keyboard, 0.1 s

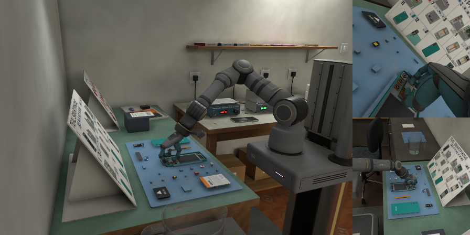R -19 443 862, 0 100 0, -96 0 -29, 5, tips 15 25 90, 15 50 92, 6 37 56. Base. Camera 452, 0 30 95, 100 -1 0

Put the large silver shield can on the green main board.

> x2 thumb 1 -2 1 index 0 1 1
